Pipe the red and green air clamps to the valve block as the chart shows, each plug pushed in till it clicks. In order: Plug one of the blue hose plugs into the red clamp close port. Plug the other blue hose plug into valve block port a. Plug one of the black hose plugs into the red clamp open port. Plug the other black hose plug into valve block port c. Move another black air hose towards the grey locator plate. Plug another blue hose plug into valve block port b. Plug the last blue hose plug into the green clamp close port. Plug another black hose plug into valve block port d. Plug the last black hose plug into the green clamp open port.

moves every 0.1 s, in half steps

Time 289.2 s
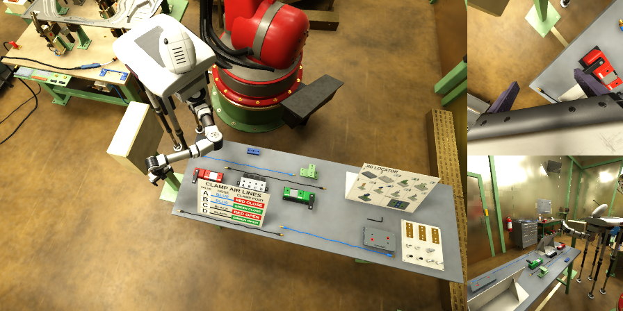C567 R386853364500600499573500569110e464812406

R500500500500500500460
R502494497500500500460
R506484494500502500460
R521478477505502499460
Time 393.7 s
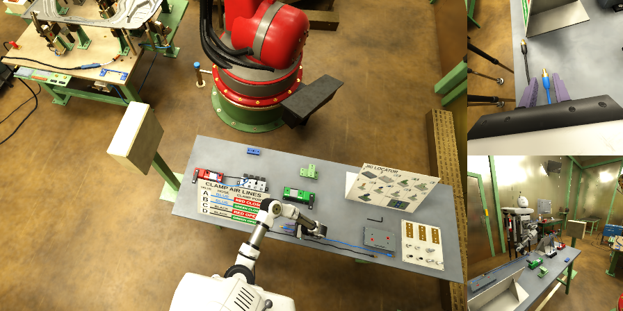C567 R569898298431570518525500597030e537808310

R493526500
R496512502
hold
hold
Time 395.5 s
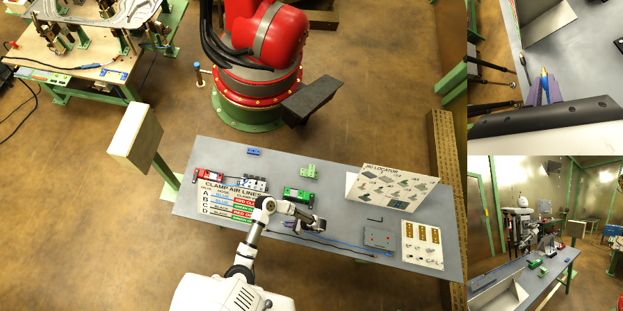C567 R568890303434574512541522588014e530804312

R486460538455536497500
R483462541454534496500
R475464541454534496500e445480514
R471464541454534496500e455460506
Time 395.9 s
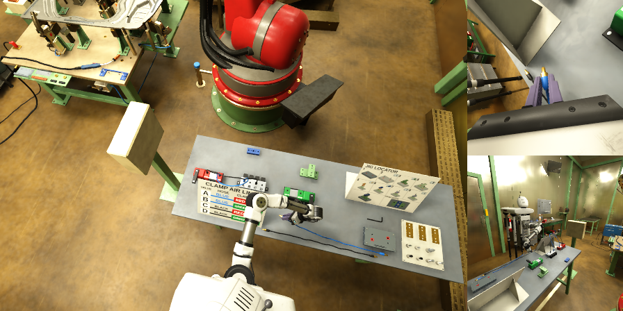C567 R564882312439579503562546564014e519800315

R465466540454534496500e450466505
R460468539455532494500e444484508
R463478531464526495500
R471484522474518496500
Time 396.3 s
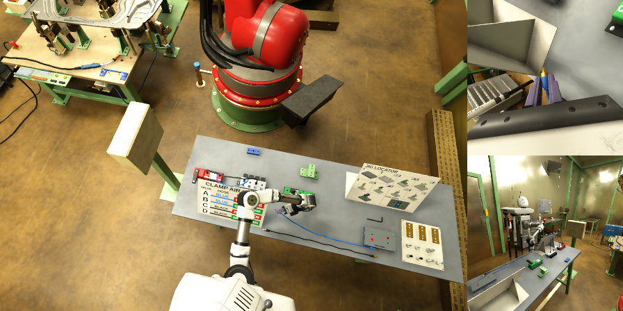C567 R557876318441581493573557537014e508795317

R483492509
R493498503496502500500
R500500500
hold
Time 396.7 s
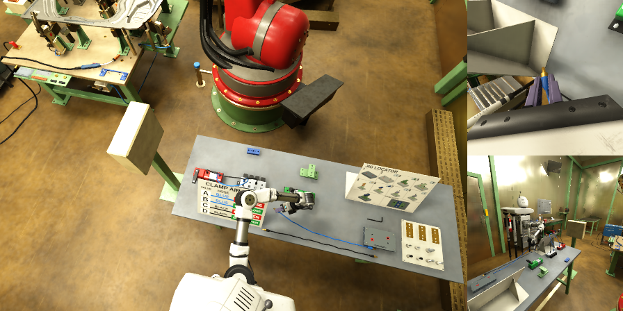C567 R555875320441581491575558531014e506795317

hold
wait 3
B503501500
B513503500
B527505500
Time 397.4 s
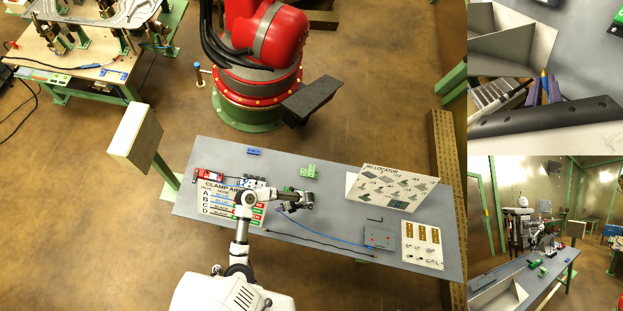C567 R555875322441581491575558531014e506795319

B541508501
B551510501
B559511501
B562512501
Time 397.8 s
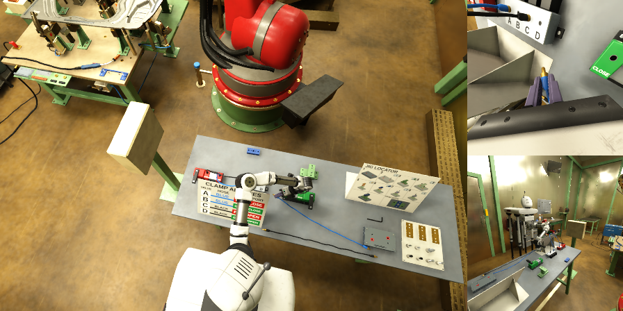C567 R555875345441581491575558531014e506795339

B562512501
B558511501
B551510501
B540508500
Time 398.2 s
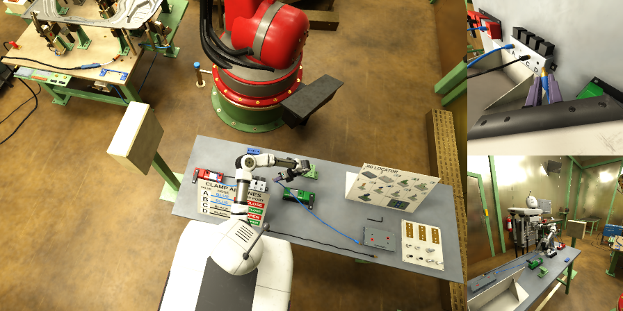C567 R556876369441580490575558531014e506795364

B527505500
B512502500
hold
hold
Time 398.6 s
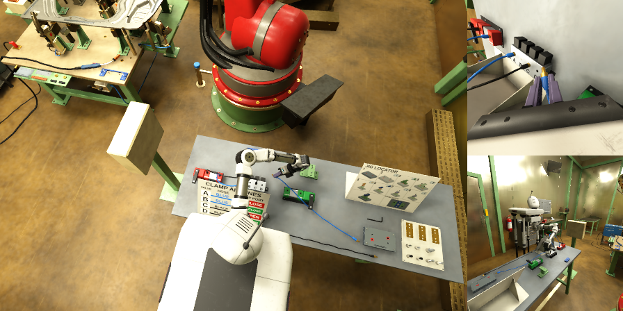C567 R556875374441580490575558531014e506795371

hold
hold
hold
hold
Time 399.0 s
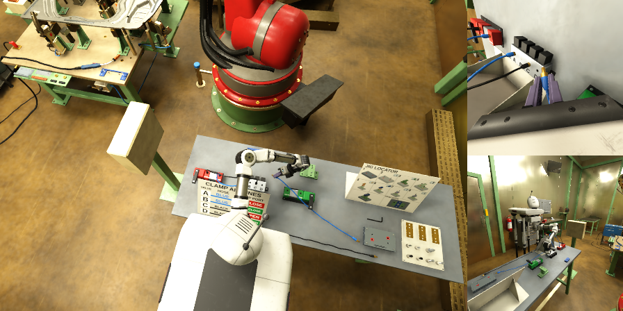C567 R556875374441580491575558531014e506795371

hold
hold
hold
hold
hold
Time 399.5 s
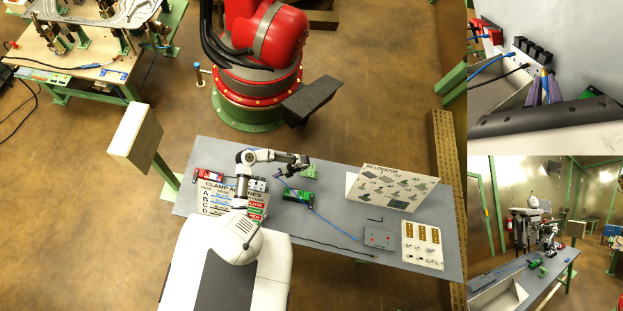C567 R556875374441580491575558531014e506795371

hold
hold
hold
R493498503494504499500
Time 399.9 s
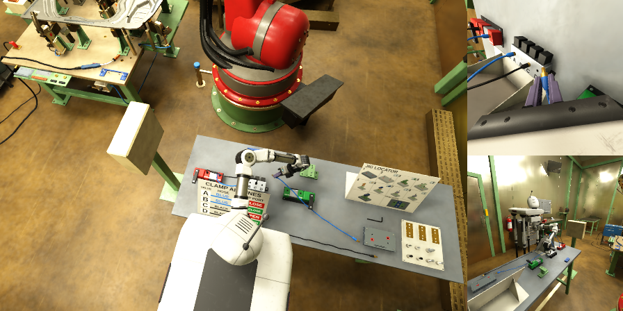C567 R556875374441580491575558531014e506795371

R484494507488508497500
R468490511478512494500
R454486515468516488500e446488501
R441488514461518484500e435476496
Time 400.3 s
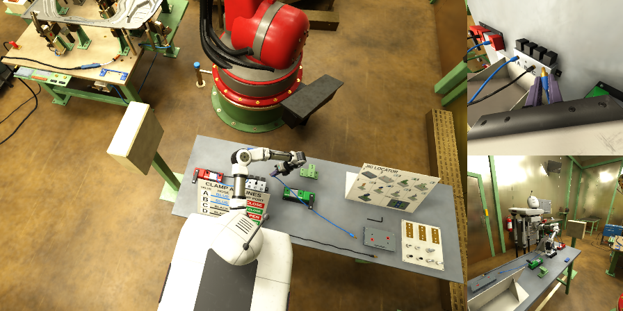C567 R550874376444581483580558516014e499795372

R434490509458520480500e421488495
R433498502456518476500e411514496
R435502496455514473500e413526494
R436506490455512473500e415532491
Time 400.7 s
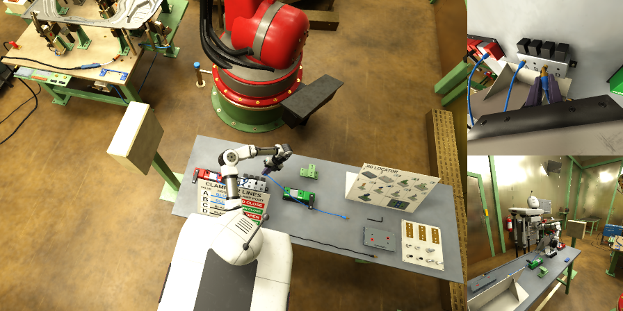C567 R538873377453582468588547492014e482796370

R439508485456512472500e422522486
R442516480457510470500e435512484
R445520479460508469500
R452522476465506470500
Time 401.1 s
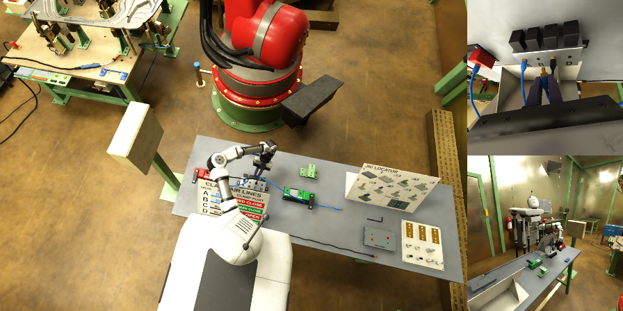C567 R524876373468576444594519472014e467800367

R460526476470506473500
R474530482481504482500e467538489
R487532490490502489500e484528495
R495524497496500495500e494518499
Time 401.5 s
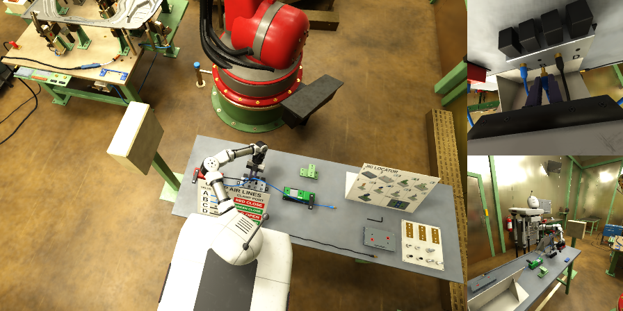C567 R518881369477571434595501468014e459809365

Re502506501
R500504500
R500500500
hold
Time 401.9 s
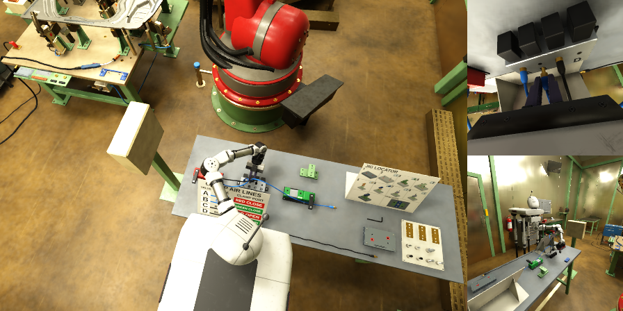C567 R518883369477571433595500468014e459810365

hold
hold
hold
R496504500
R491508499
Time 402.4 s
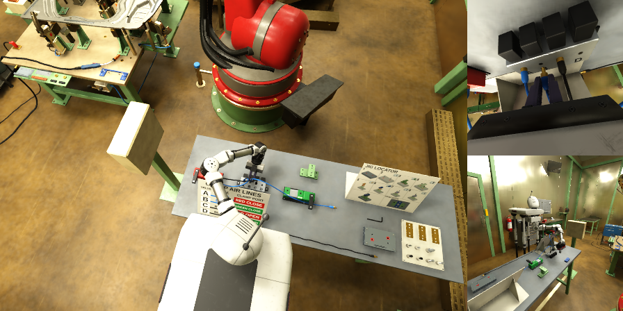C567 R517883369477571433595500468014e458810365

R493508500
R497508501
R500510500
R500514500
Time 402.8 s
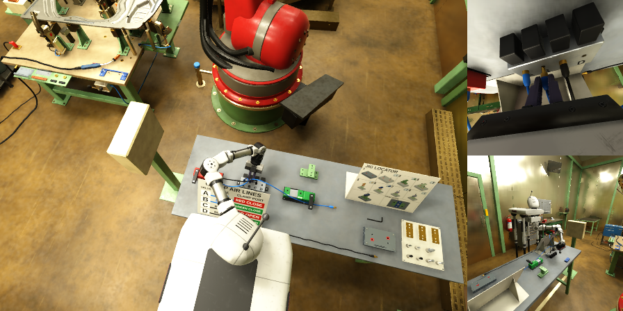C567 R516886369477571433595500468014e458811365

R500518500
R500522500
R498526499
R498526499
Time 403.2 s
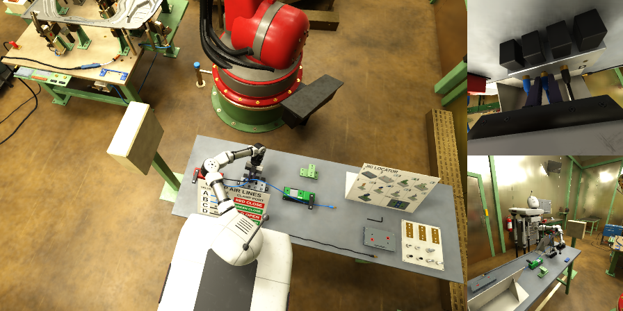C567 R516888369477570432595500468014e459813365

R498530499
R498530499e502506504
R498528499
hold
